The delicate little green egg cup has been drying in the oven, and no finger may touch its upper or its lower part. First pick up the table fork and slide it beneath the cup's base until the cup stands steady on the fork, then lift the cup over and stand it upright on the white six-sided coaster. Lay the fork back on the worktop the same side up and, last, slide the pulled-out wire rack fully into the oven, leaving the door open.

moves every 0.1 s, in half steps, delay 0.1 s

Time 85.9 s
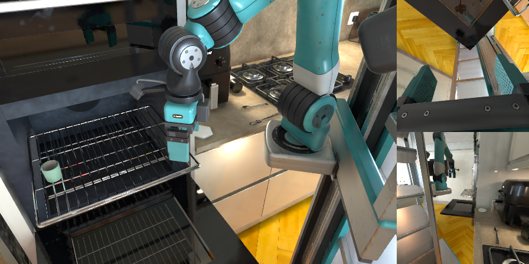C536 R494591368500600500519500598094e554502398

hold
R503500509
R507502521500498500500
R513504545500494500500
R521506570500490500496
R529508596500486500500
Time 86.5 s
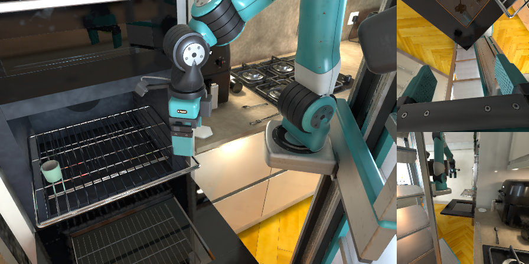C536 R496592376500600500516500599090e557501400

R535510609500484500500
R538510618502482500500
R539510622502482500496
R537510620502484500500
R537510622502484500500
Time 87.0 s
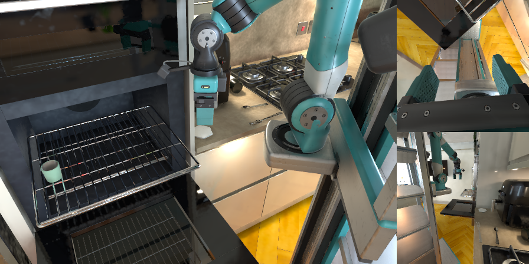C536 R505594407500600500500500600086e569501404

R539512622502482498500
R541516622500482498495
R544522617500482500500
R550530614502484500497
R557538609502484498500
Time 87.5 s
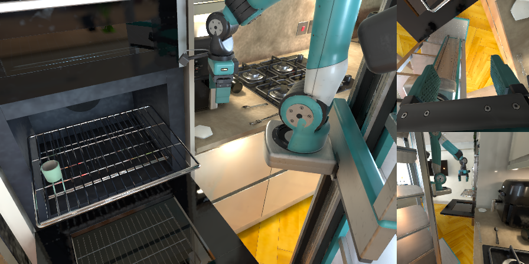C536 R517599439500600499484501599078e568501404

R560546603502484498497
R565554600502484500500
R566558592502486500497
R570560591502488500500
R573560589502488498497
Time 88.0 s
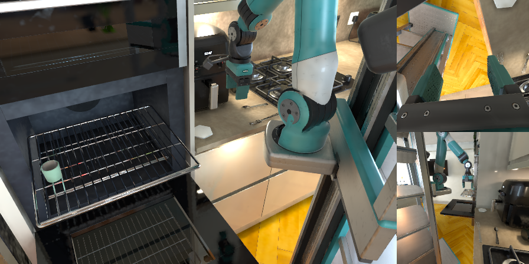C536 R534613465499600499470500595072e559502419

R573558587502488498500
R575556587500488500500
R579554588500490500500
R579554586502492498496
R579554586502492498500
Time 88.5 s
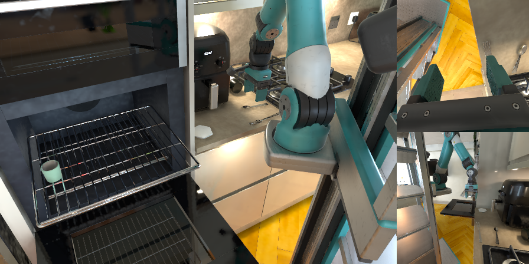C536 R557629491500600499459500591065e562513450

R579552588502490500500
R579552586500490500500
R579552586500492498496
R579554586502492498500
R579552586502492500500
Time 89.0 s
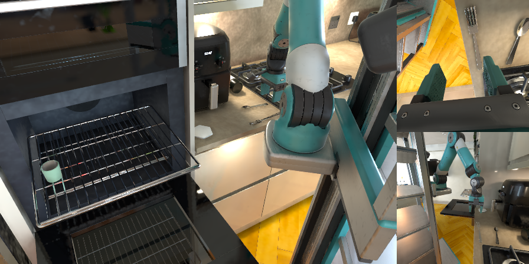C536 R579644514500600500452500588061e574530469

R573554577500492500500
R558558564500494498500
R536552540502496498500
R517542519
R503524507
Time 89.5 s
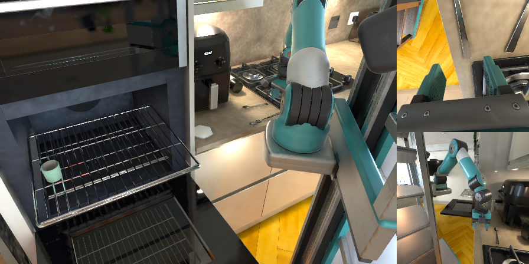C536 R592657528500600500448500585061e582546480

hold
hold
hold
R498502500500500500492
R496512499
R492526497500500500482
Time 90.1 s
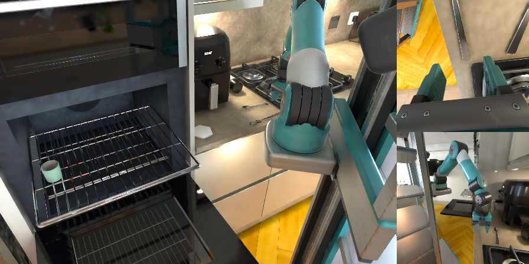C536 R592659528500600500448500585055e582547481

R488548496
R487560496
R490552498
R496534497
R500516500
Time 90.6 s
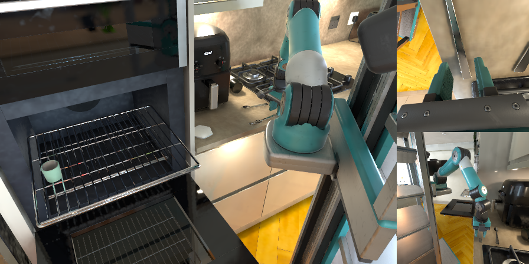C536 R589670527500600500448500585037e581555485

R500504500
hold
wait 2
R500502500
R500506500
R500508498
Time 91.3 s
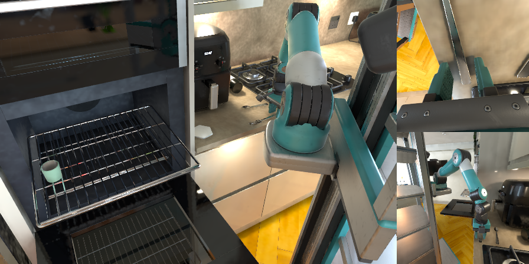C536 R589673528500600500448500585037e582557485

R500508498
R500508500
R500510500
R500500500
hold
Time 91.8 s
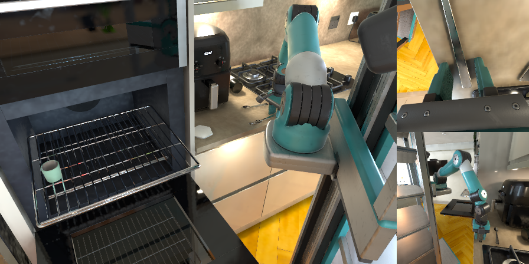C536 R589675527500600500448500585037e582559486

hold
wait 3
R500500500500500500463
hold
hold
hold
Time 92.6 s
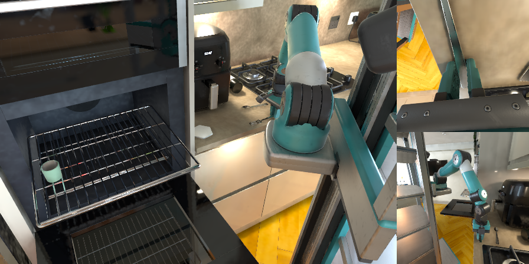C536 R589675527500600500448500585015e582559486

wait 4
R500486500
R498470498
R486446486
R470432471500502502500
R446432447500504500500
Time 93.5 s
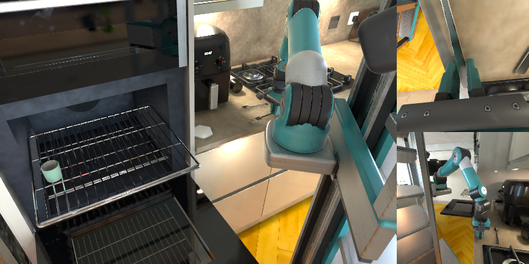C536 R588668526500600500448500585015e581553484

R427444427498504500500
R416448417498504500500
R418448416498504502500
R418448416498504502500
R418450418498506500500
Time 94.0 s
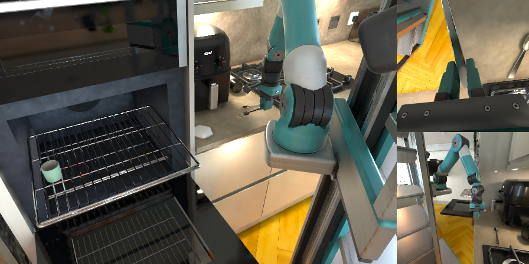C536 R569652507500600500451500587015e568532472

R415450415
R417448415498504502500
R418450418498506502500
R417450415498508500500
R417454415498512500500
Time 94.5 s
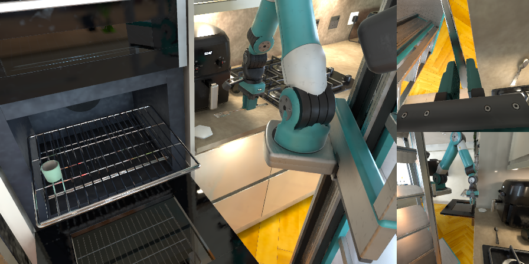C536 R547638485500600499455501589015e554517454

R416458417498516502500
R413462413498524502500
R413466413498534502500
R411472411498544502500
R412478409498550500500
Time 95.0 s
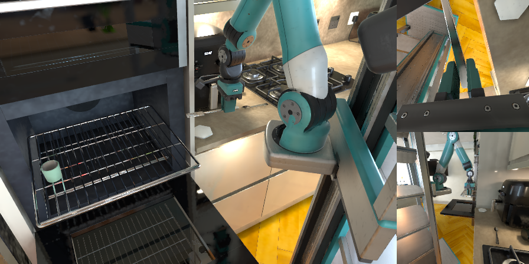C536 R521626459500600499478501598015e544507430

R411480411498552500500
R409482414498550502500
R404486417498546502500
R397492420498540502500
R394496428498532502500
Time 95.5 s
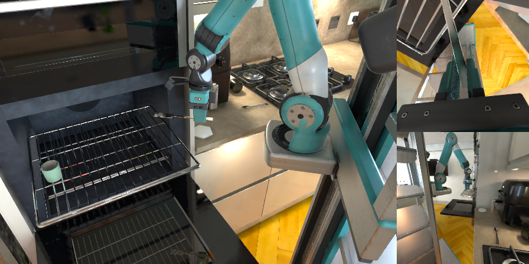C536 R499622437500600498520502598015e538507419

R388500431498526502500
R385502437498522502500
R386504441500518502500
R386506443500516502500
R384506443500514502500
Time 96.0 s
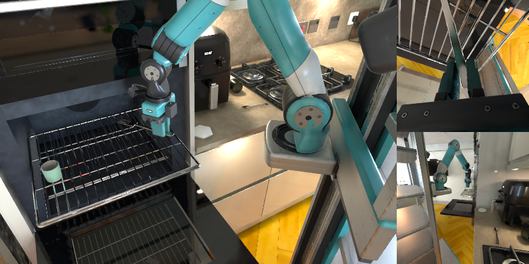C536 R467622417499600497544503590015e518516411

R387506445500514502500
R389506445497516504500
R395506448498514502500
R412504455500512502500
R438504470500508502500
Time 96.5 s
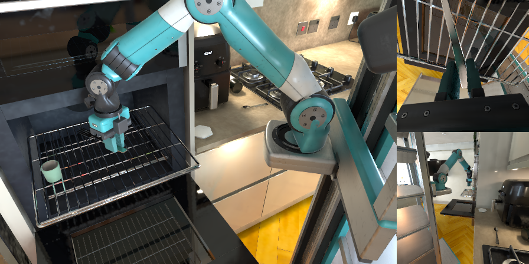C536 R440624404499600496555504583015e504528405

R462502484500504502500
R483500495
hold
R500500500
hold
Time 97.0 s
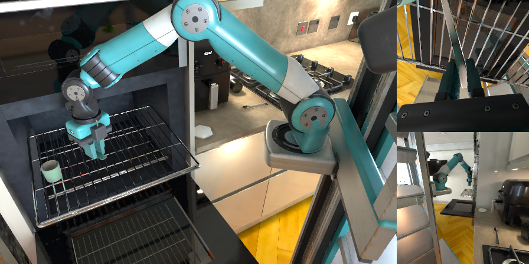C536 R430624399498600496558504581015e498534403

hold
R495500495
R486500488
R471502477
R457504465498498502500
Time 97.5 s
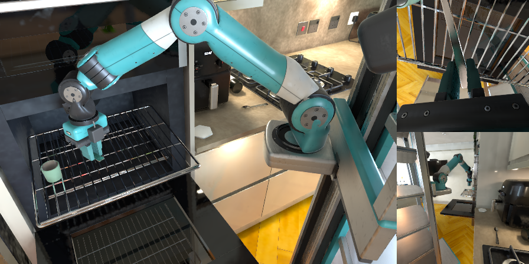C536 R428624397498600497559504581015e498535402

R443506450497498504500
R430506442497498504500
R427506437497496504500
R427508439
R443516454498498502500
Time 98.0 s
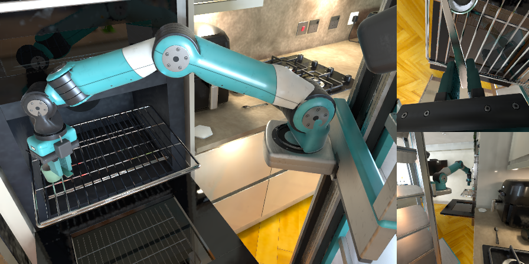C536 R411626383496600494556507582015e488551396

R460530473
R481538495
R495546507
R500550514500500502500
R502548514
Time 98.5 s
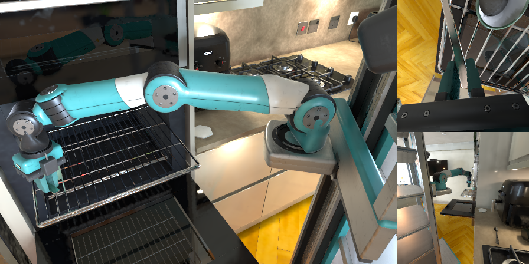C536 R404637379495600493556508583015e482571395

R506536513
R512520512
R518508511
R524502512
R530498513
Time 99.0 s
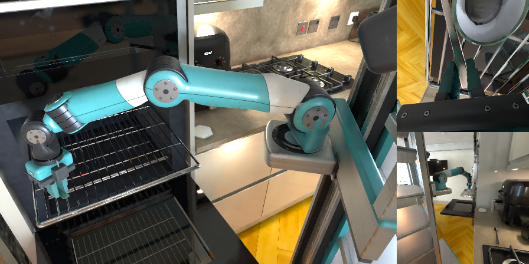C536 R407643382495600493556508583015e482568395

R536498518
R547498524500502498500
R558498530501502496500
R564498531501502496500
R564498533
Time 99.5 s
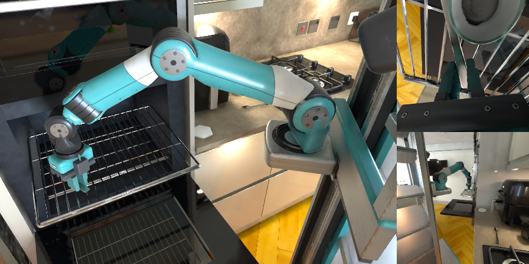C536 R420643388496600493557508582015e487554398

R565496535501502496500
R564498533501502496500
R562498530501502496500
R564498533
R566498533502502498500
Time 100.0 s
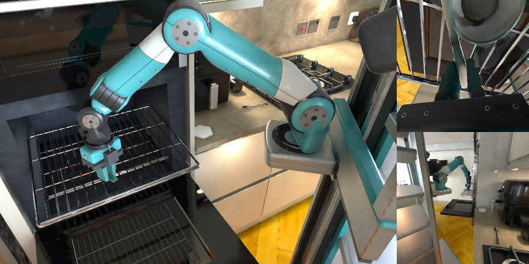C536 R439643398499600494558506581015e495538404

R566498533503504496500
R564498533
R563498535501502496500
R564498533501502496500
R564498533501502496500
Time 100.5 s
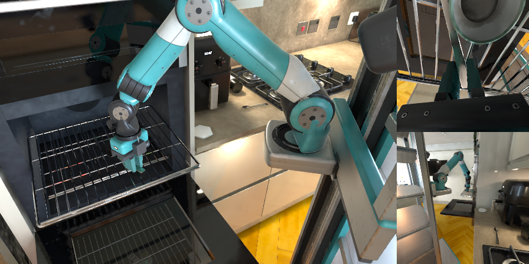C536 R457642407502600495560503580015e502530408

R566498533
R564498533500502498500
R564500533501502496500
R564500533501502496500
R558498530503502496500
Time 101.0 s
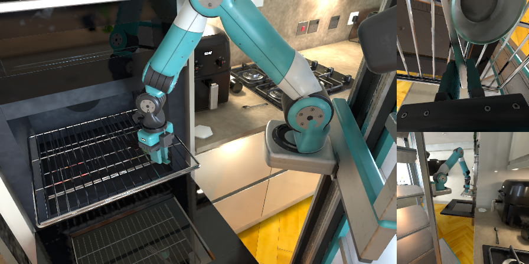C536 R473642415504600495562502579015e507525413

R552498527
R536498518500502498500
R522498512
R509500506
hold
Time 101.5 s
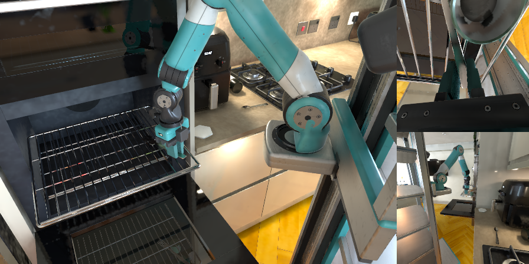C536 R483642421506600495563500578015e512521417

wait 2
R500500500
R500504500
R500506500
R500508500
R500508500
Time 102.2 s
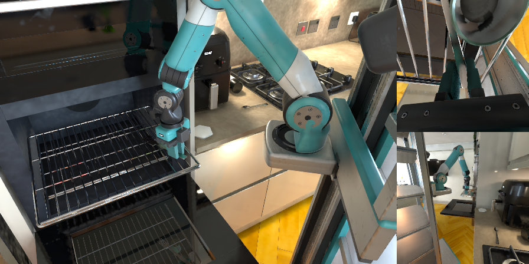C536 R483643421506600495563500578015e511522417

R500508500
R500508500
R500498500
hold
hold
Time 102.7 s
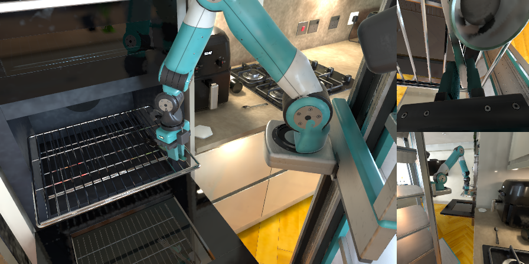C536 R483644421505600496563500578015e511523417

hold
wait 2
R504498501
R508498503
R513498506
R517498509
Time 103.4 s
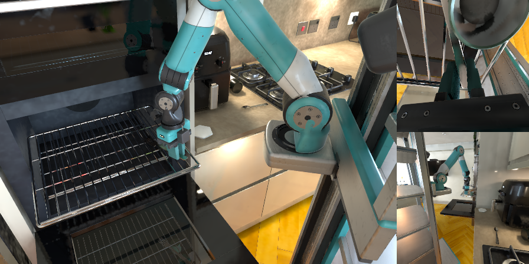C536 R484644421506600495563500578015e511522418

R520496511
R522498512
R522500512
R522500514
R522498514
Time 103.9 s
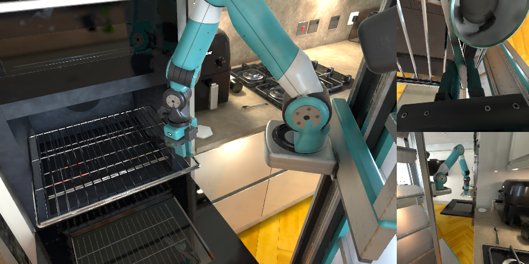C536 R489644424506600495563500578015e513521420

R518498511
R515500507
R510500504
R504500503
hold
